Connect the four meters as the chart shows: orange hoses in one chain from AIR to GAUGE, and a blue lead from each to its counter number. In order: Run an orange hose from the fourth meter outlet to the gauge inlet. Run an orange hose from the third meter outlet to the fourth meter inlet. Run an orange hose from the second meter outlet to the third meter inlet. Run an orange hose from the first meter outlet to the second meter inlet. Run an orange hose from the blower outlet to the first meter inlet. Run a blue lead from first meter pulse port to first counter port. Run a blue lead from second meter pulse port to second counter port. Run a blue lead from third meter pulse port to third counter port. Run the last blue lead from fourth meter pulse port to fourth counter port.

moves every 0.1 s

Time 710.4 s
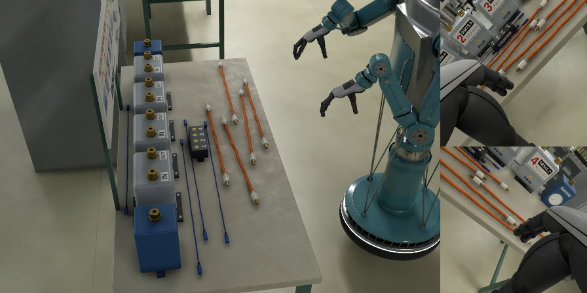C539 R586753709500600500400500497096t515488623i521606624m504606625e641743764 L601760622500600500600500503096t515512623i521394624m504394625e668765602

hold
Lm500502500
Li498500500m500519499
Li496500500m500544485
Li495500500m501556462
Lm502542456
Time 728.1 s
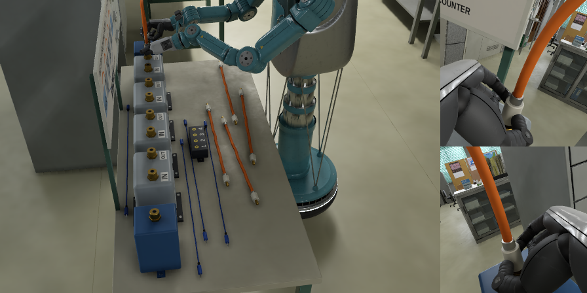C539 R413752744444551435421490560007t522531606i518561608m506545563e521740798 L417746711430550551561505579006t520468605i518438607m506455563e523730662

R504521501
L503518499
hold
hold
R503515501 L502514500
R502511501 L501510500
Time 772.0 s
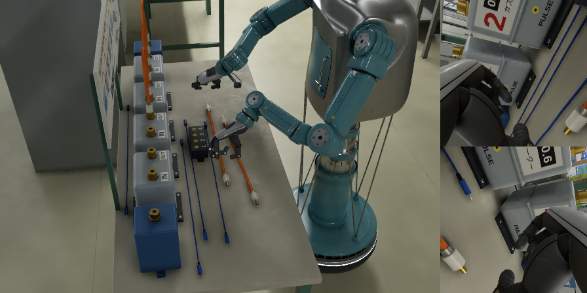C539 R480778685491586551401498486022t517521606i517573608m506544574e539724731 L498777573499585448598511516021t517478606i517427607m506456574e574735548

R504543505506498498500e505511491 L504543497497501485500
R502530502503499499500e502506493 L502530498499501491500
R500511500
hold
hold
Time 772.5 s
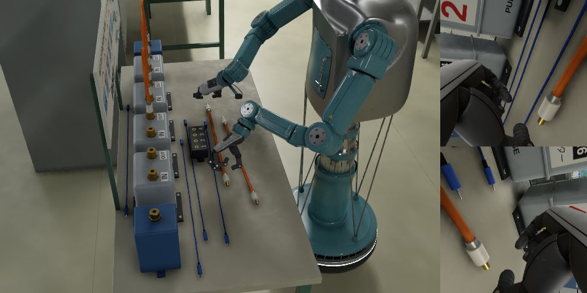C539 R481788686492584554401500485022t517521606i517573608m506544574e540727728 L499787572508584446599500515021t517478606i517427607m506456574e573736552

R501517499499499500500 L500517501500499500500
R502532497499497500500 L501534502
R502534497 L501535502
R500524498 L500524501
R501514499 L500513500
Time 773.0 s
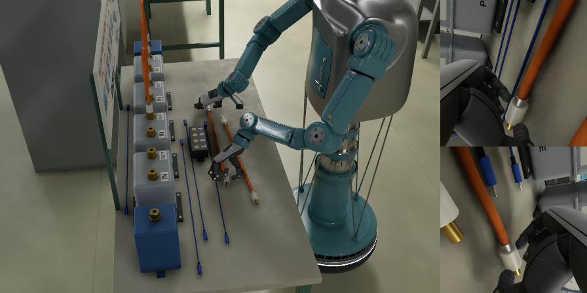C539 R481801685491584553402500483022t517521606i517573608m506544574e542731724 L499801572509584446599500516021t517478606i517427607m506456574e573739557

hold
hold
Rt500502501i500497500 Lt500497500i500502500
Rt501505501i501495500 L500500500t500495500i500505500
Ri501495500
Ri500495500 Li500505500
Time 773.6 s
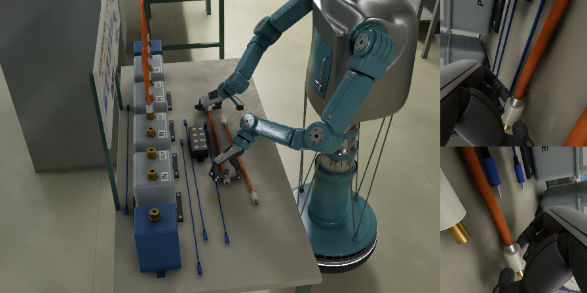C539 R481801685490584553402500482016t517525607i517568608m506544574e543732724 L499801572509584446599500516016t517475607i517431607m506456574e574739557

Ri501495500 Li500505500
Rt500501500i501495500 Lt500499500
Rt500502500i501495500 Lt501498500i501505500
Rt500503500i500495500 Lt501497500i501505500
Rt500504500i500495500 Lt501496500i501505500
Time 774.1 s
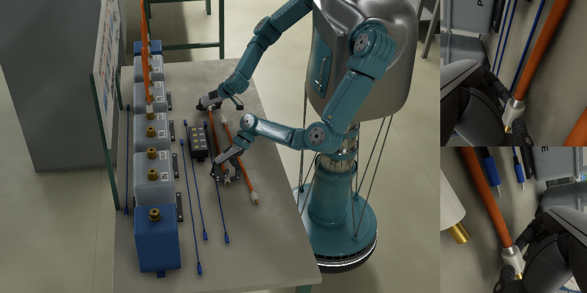C539 R481801685490584553402500482010t518528607i518562608m507544574e543732724 L499801572509584446599500516010t517472607i518437608m506456574e574739557

Rt500502498i500497498 Lt500499499i500502499
Rt501508496i502492495m500500498 Lt500493496i501507496m500500498
Rt501514493i503487492m500500497 Lt501487494i502512493m500500497
Rt501514493i503487492m500500497 Lt501485493i502513492m500500497
Rt501516493i502484492m500500497 Lt502485493i503515492m500500497
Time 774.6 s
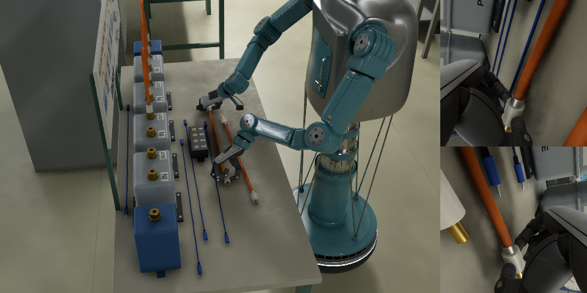C539 R481801685490584553402500482007t518530606i520561608m507544571e543732724 L499801572509584446599500516007t518470606i518438607m506456572e574739557

Rm500500497 Lm500500497
Ri500484491m500500497 Lm500500497
Ri496485491m500500497 Lm500500497
hold
Rt504514492m500500497 Lt501486493i503516491m500500497
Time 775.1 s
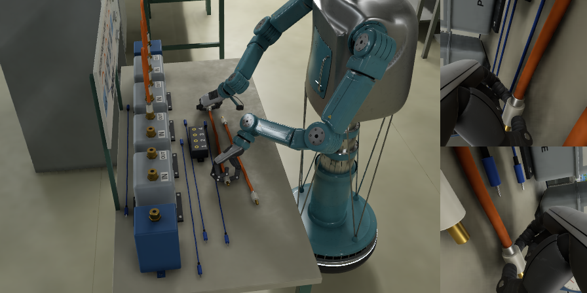C539 R481801685490584553402500482006t517531607i519561609m507544567e543732724 L499801572509584446599500516007t518469606i518438608m506456567e574739557

R500499500499500500500t503515492i503482489m500500497 L500499500
R500488500494500502500t503516491i503482488 L499488500505500504500t501484492i503518490m500500497
R499473499487500504500m500501498 L499473500511499508500e509494477
R499463498484501505500 L498463499514499510500m500499498
R498462497483502505500i504482489e503487528 L497462499515499510500
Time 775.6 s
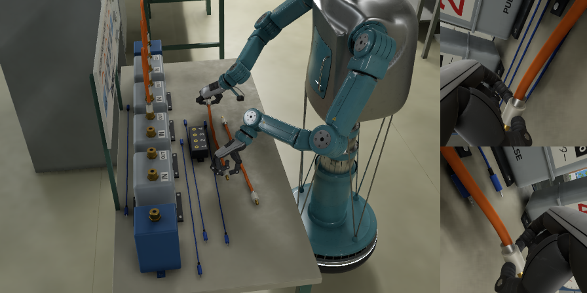C539 R481792684487591539402493484007t518531607i518561608m507545563e544729733 L499792573500591458598507517006t518469606i519439608m506456564e577737549

R497463495483502505500e503487524 L495463500515499510500
R495464494483502506500e504489520 L494464501515498510500
R495465492482503506500e504491515 L492465501515497510500
R494466490482504505500 L491466501515497510500
R493466489483504504500 L490467502515497510500
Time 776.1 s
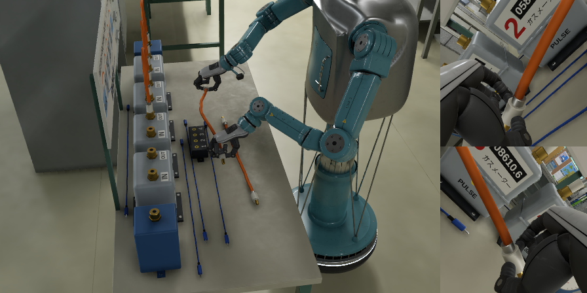C539 R478773679479597509402479493007t519531607i518561608m507545563e546723742 L494773574484597484595520524007t518469606i519439608m506455563e582733540

R492468488483505504500 L489468503515496509500
R491469487483505504500 L488469504515495509500
R490471486483505504500 L487470504515495509500
R489472484483506504500 L486473505515495509500e498499499
R489474483483507504500 L485474505515495508500
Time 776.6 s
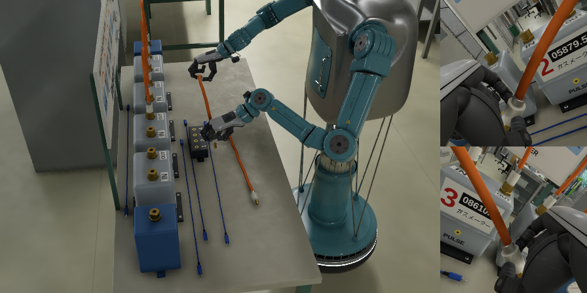C539 R473757671472594481404473510007t519531607i518561608m507545563e546723742 L487757577468594508588527539007t518469606i519439608m506455563e582733539

R489476480483507504500e494504489 L484476507516494508500
R489478479483507503500 L483478510516494508500
R487479477484507502500 L482480512515494507500
R487482475484507502500 L481481513515493507500
R487484473483507502500 L480484515515493506500
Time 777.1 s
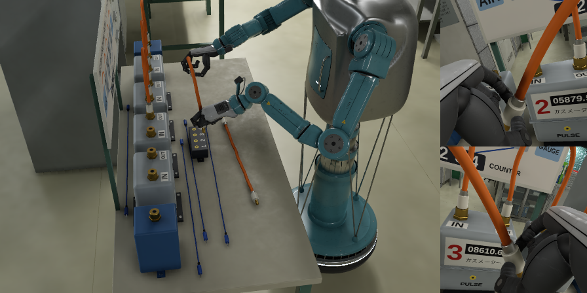C539 R466745659464583458408475531007t519531607i518561608m507545563e542727734 L478745583453583529579525556007t518469606i519439608m506455563e578735545

R487486472483508502500 L480487517515493506500
R486489472484508501500 L479488518516493506500
R485491472484508501500 L479491518516492505500
R485494473484508500500e496506469 L478494519516492505500
R485496473484508500500e497505469 L478496519515492504500
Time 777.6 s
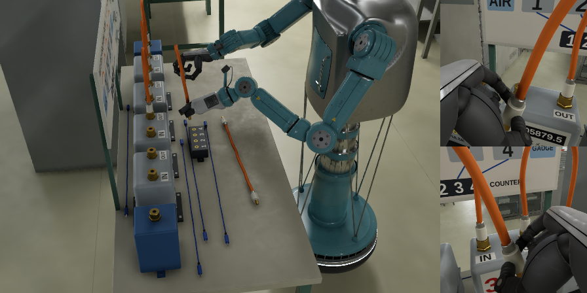C539 R459738643456567441414487549007t519531607i518561608m507545563e540732718 L466739593441567544568513572007t518469606i519439608m506455563e572739559

R484498474484508500500t500516492i504482488e498505468 L478499518515492504500e488501525
R484501476484509499500e500504468 L479501517515492503500e487497517
R489502485489506499500 L486502512511495502500e490496509
R496501494 L494500505
hold
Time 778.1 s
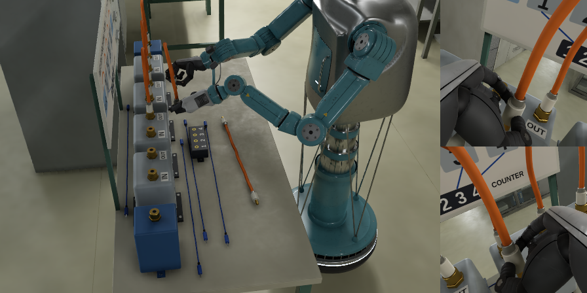C539 R452738633450554433420500560007t519531607i518561608m507545563e540733705 L457738600433554551560500580007t518469606i519439608m506455563e566738567

hold
hold
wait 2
B500502500
B500511500
Lt503484492i503518488 B501525500
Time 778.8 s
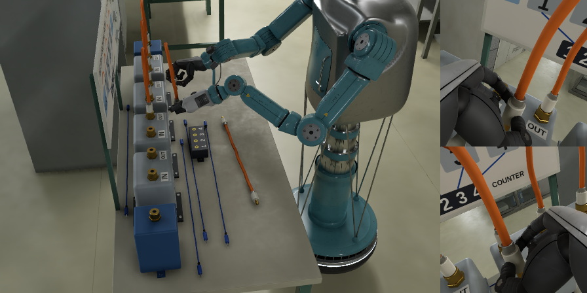C539 R452738632450554433420500560007t518531607i518561608m507545563e540733704 L457738599433555550560500580007t518469606i519439608m506455563e567738565

B501539500
B501550500
B501557500
B501559500
B501556500
